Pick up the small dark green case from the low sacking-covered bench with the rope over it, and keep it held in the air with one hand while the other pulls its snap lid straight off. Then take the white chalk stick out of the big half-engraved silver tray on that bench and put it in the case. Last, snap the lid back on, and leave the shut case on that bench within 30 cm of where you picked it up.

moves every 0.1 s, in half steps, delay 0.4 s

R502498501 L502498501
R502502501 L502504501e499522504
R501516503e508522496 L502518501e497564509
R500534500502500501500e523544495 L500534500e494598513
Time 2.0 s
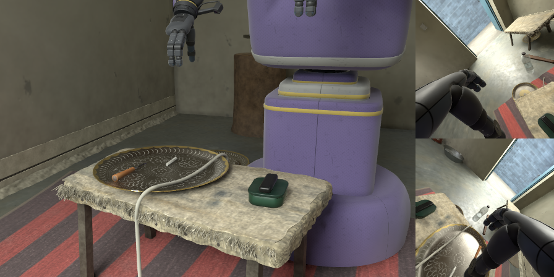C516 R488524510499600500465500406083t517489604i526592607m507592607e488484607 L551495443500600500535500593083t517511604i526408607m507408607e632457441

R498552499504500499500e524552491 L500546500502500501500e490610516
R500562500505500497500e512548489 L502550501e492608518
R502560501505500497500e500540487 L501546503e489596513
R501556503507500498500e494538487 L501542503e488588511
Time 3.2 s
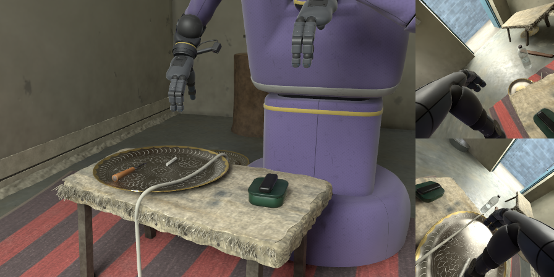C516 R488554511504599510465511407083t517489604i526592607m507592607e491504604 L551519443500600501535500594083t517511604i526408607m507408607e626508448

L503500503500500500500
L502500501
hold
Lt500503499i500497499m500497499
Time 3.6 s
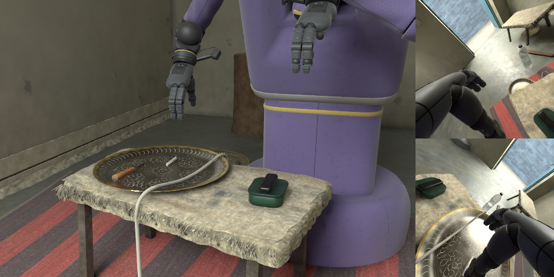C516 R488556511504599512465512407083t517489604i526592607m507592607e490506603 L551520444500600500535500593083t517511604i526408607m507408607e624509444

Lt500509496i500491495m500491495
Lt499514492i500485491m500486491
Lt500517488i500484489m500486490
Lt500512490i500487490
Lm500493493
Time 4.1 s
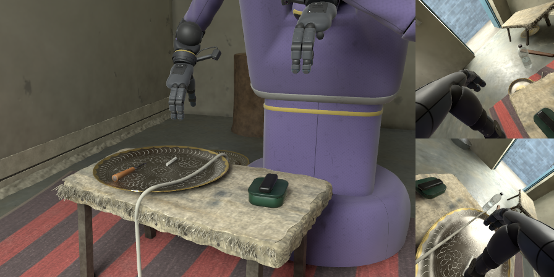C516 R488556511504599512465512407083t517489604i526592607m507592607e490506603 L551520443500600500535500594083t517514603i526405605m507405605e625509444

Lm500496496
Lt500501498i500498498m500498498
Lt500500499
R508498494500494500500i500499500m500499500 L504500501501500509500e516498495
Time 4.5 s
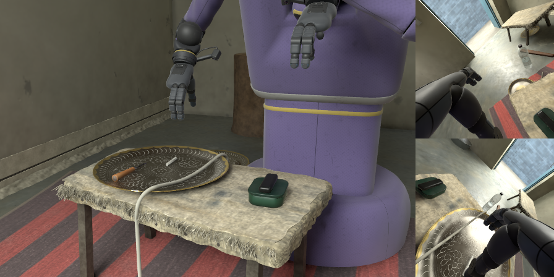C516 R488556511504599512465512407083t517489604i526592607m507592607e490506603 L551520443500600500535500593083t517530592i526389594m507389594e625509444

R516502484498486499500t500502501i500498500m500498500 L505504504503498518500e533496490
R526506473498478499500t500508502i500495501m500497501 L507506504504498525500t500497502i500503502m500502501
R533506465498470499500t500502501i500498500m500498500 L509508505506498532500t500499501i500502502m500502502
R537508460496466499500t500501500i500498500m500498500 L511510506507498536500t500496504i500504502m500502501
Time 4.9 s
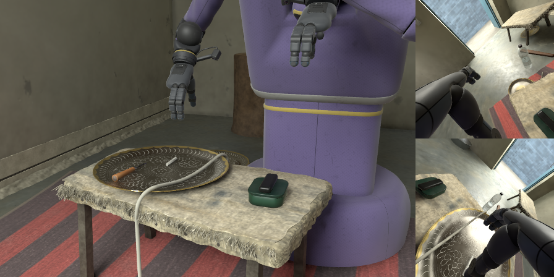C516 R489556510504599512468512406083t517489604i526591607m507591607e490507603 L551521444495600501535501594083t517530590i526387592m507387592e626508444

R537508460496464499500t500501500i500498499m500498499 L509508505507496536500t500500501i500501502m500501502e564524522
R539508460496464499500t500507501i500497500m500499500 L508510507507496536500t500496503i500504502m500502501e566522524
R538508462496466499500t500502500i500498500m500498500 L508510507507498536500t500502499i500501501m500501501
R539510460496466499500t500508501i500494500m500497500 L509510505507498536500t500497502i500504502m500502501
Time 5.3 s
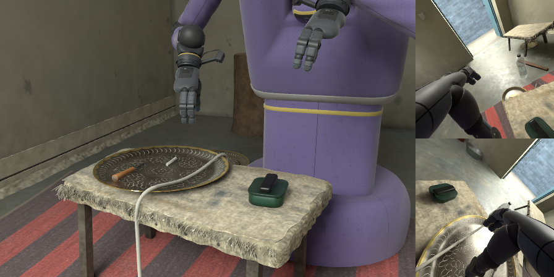C516 R496558502502599511490511401079t517493605i526588607m507588607e484510596 L552523445472596505533505594083t517528593i526390594m507390594e637513446

R539508460496464499500t500500499i500498500m500498500 L509510505505496535500t500502499i500501501m500501501
R539508458497464497500t500508501i500494500m500497500 L509512505507496536500t500497502i500504502m500502501
R537508460497466497500t500499500i500498500m500498500 L506510506507498536500t500501499i500501501m500501501
R537508460496466499500t500507500i500494500m500497500 L506512506507498536500t500498501i500502501e552512541
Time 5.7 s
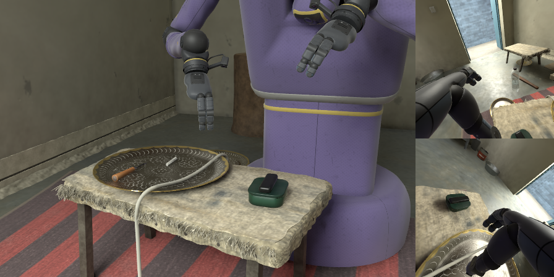C516 R504561493500600509517509402069t517499606i526584607m507584607e478514585 L553525446447585509529508595083t517527594i526392595m507392595e651517452

R537508460496466499500t500499499i500498500m500498500 L506512506507496536500t500490506i500508504m500504502e547510543
R539510460497464497500t500508500i500492500m500496500 L506512506507496536500t500499501i500500501m500499500
R539508460496464499500t500498500i500498500m500498500 L506512506505498535500t500492505i500508503m500503502
R539508460496466499500t500498500 L506512506504498537500t500503499i500499500m500498500
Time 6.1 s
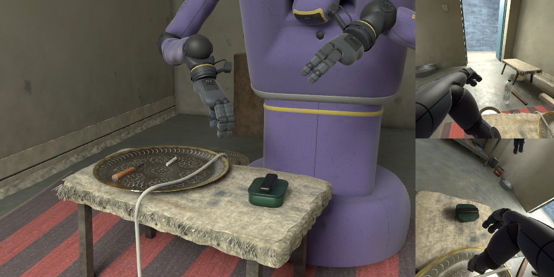C516 R512563484499600506542506409061t517504606i526581607m507581607e475519572 L553528447427567511525510596083t517526595i526394597m507394597e663521461

R537508460496466499500t500498500i500499500m500499500 L506512506507496536500t500495502i500506502m500502501
R537508460497466497500t500506500i500495500m500497500 L504510508507496536500t500504498i500499500m500498500
R537508460497466497500t500500499i500498500m500498500 L504510508507498536500t500502499m500499501
R536508461496466499500t500510500i500492500m500496500 L504512506507498536500
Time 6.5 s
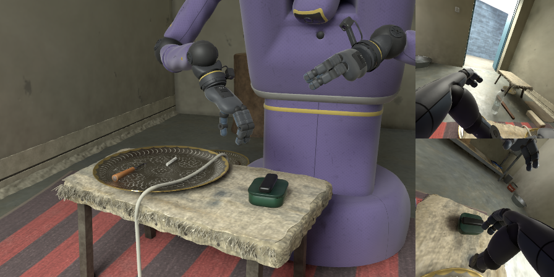C516 R520566474499600504565504424059t517503606i526578607m507578607e475522558 L554530448411544512520512597083t517521598i526397599m507397599e671524474

R538510462496466499500t500500499i500498500m500498500 L504512506507498536500i500501501m500501501
R538510462496464499500t500509499i500493499m500496499 L504512508505496535500t500497502i500503501
R537508460496464499500t500499500i500499500m500499500 L504512508505496535500t500499501i500502501
R530506468498472499500 L504512508505498535500t500496502i500503501m500501500
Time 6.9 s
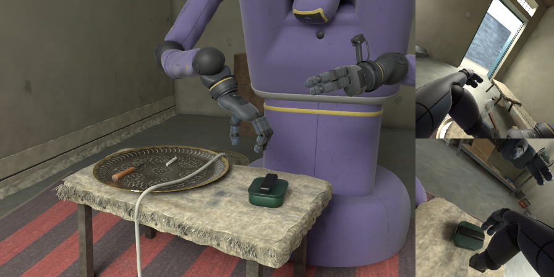C516 R527568466499600502580502440052t517507606i526575607m507575607e478525544 L555532449403522513515511598083t517522598i526396599m507396599e670530492

R522504478498480499500 L504510508506498534500t500501500i500500501m500500501
R512500489498490499500t500498500 L503506505505498523500t500497501i500503501m500501500e454506542
R506498496 L501500503503498511500t500502499i500499500m500499500
R501498498500500500500 L499498502
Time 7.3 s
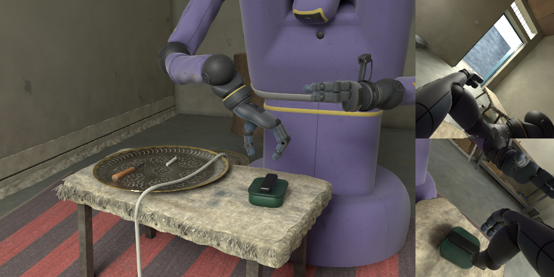C516 R534571458500600500593500462046t517510606i526572606m507572606e482525531 L556535450401495511511510599083t517520599i526398600m507398600e660534512

Lt500502499i500499500m500499500
hold
hold
hold
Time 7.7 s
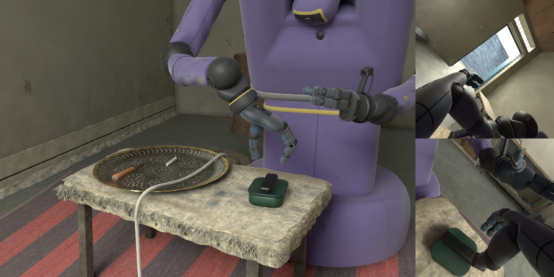C516 R536571456500600500594500467048t517508606i526572607m507572607e483525528 L556536451402484510508508599083t517520599i526398601m507398601e654535519

hold
R501496503 L501494503
hold
R499496502
R499496502
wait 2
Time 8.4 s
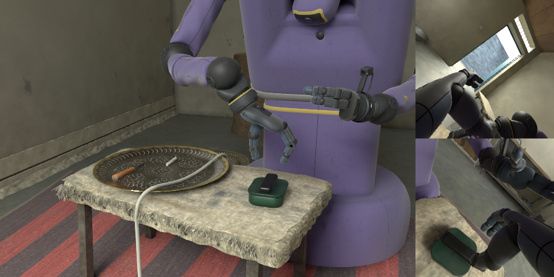C516 R536571456500600500594500466048t517508606i526572607m507572607e483525528 L556536451402484510508508599083t517521599i526398601m507398601e654535519

R501504504
R501514511t500502500i500498500m500498500
R501530517t500506500i500496500
R499544521t500502500i500498500
R500550519
R501546511
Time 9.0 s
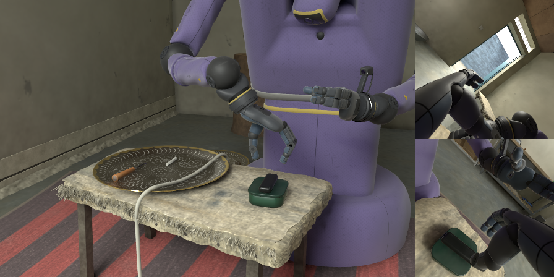C516 R535572457500600500594500467048t517508606i526572607m507572607e483525529 L556536451402484510508508599083t517521599i526398601m507398601e654535519

R503536505
R502524501
R500516500
R500510500
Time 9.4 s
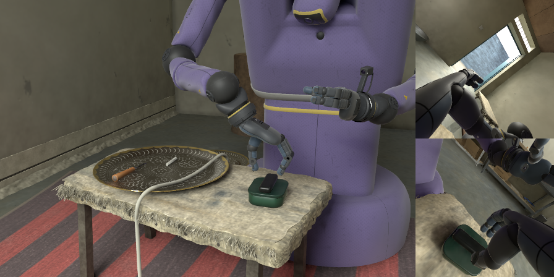C516 R535582461500600500594500467043t517511606i526570607m507570607e485527532 L556536451402484510508508599083t517521599i526398601m507398601e654535519

R502506501
hold
L500498500
hold
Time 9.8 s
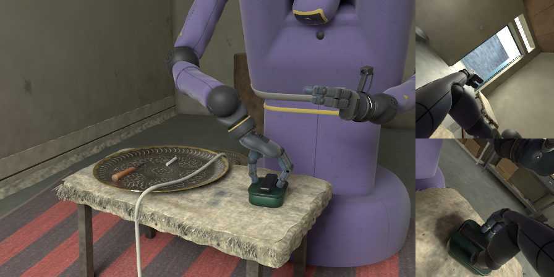C516 R535587461500600500594500466044t517511606i526570607m507570607e487528532 L556536451402484510508509599083t517521599i526398601m507398601e654535519

R499502504t500504500i500496500m500496500
R499500504t500505500i500495500m500495500
R499498504i500495500m500495500
R499498502t499505500i500495500m500495500
Rt500504500i500495500m500495500
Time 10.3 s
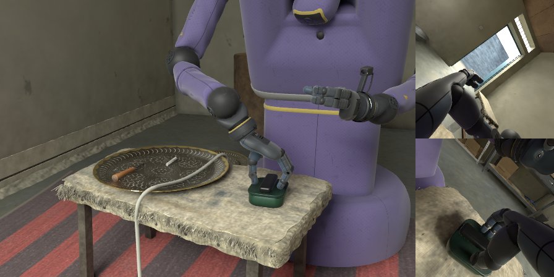C516 R536587460500600500594500467043t517510606i526569607m507569607e487528532 L556536451402484510508508599083t517521599i526398601m507398601e654535519

Rt500504500i500495500m500495500
Rt500504500i500494500m500494500
Rt500504500i500494500m500494500
Rt500505500i500494500m500494500
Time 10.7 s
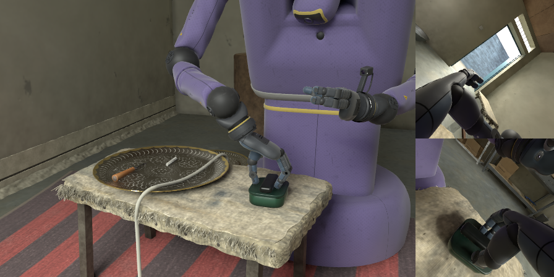C516 R535587461500600500594500467033t517515606i526563607m507563607e487528532 L556536451402484510508508599083t517521599i526398601m507398601e654535519

Rt500506499i500496498m500498499
Rt502526492i500483492m500491496
Rt505543480i500472484m500484493
Rt507548472i500468479m500481491
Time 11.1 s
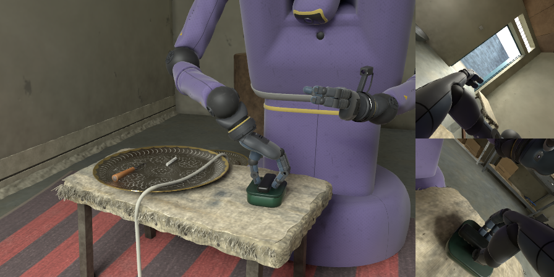C516 R535587461500600500594500467025t517517606i526558607m507558607e487528532 L556536451402484510508508599083t517521599i526398601m507398601e654535519

hold
Rt507548471i500466478m500479490
Rm500478490
hold
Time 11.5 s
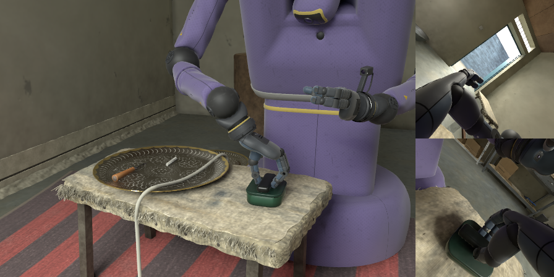C516 R535587461500600500594500467021t517520605i526557606m507557606e487528532 L556536451402484510508508599083t517521599i526398601m507398601e654535519

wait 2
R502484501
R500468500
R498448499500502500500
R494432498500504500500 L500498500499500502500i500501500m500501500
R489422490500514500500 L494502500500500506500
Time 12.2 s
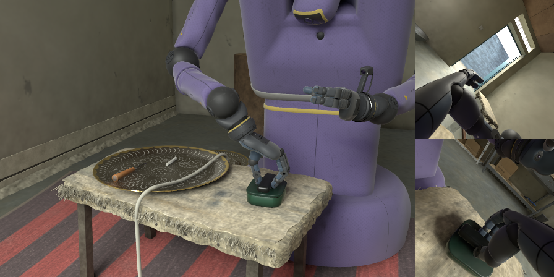C516 R536586461500600500594500467021t517520605i526557607m507557607e486528532 L556536451402484510508508599083t517521599i526398601m507398601e654535519

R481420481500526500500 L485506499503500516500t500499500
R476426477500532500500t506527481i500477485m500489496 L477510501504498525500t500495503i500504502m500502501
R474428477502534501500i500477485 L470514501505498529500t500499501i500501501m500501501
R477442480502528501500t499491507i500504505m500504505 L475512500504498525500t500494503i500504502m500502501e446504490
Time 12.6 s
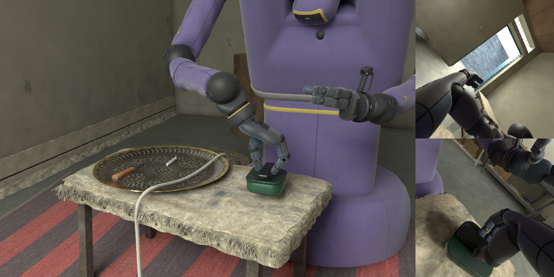C516 R535575460500600499593500464007t517528604i526551605m507551605e482526532 L556536451402483510508509599083t517521599i526398601m507398601e652535519

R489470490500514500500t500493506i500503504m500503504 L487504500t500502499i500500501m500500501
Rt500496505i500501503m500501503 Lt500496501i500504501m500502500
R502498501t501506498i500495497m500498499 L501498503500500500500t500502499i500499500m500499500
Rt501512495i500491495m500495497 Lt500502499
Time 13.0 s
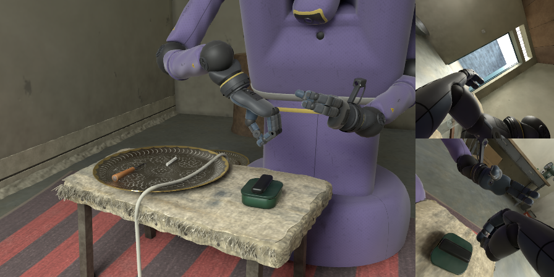C516 R529559455500600500582500443000t517541600i526542603m507542603e479524532 L550538451407465508506507600083t517518600i526400602m507400602e640536520

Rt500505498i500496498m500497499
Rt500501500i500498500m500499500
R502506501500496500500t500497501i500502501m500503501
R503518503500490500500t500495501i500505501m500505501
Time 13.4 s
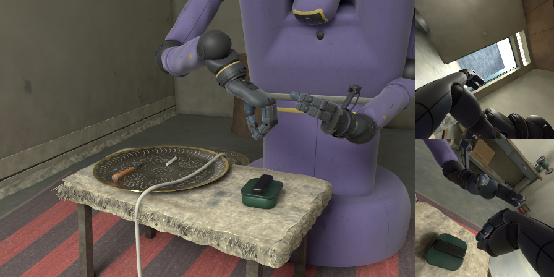C516 R529558454500600500580500440000t517537605i526544606m507544606e479524532 L550539451408462507505506600083t517517601i526402602m507402602e639536520

R505536504500480500500t500486500i500514500m500514500
R507552504500470500500t500481501i500518500m500517500
R506550502500472500500t500488500i500510500m500510500
R503536503500480500500t500483500i500515500m500515500
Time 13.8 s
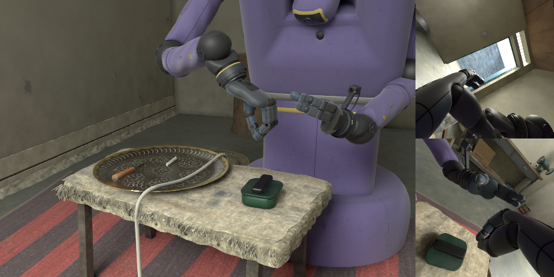C516 R529560454500600500582500443000t517535605i526547607m507547607e479524532 L550539451408463507505506600083t517519600i526400602m507400602e639536520

R504516501498490499500
R502506501
R501500503500498500500
hold
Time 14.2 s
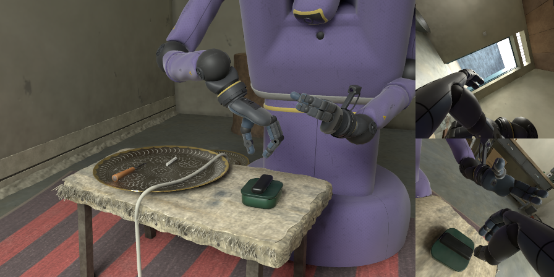C516 R530570455500600500591500459030t517517606i526563607m507563607e481524529 L550539451408463507505506600083t517519600i526400602m507400602e639536520

hold
hold
R503506505t500501500
R504518512t500502500i500499500m500499500
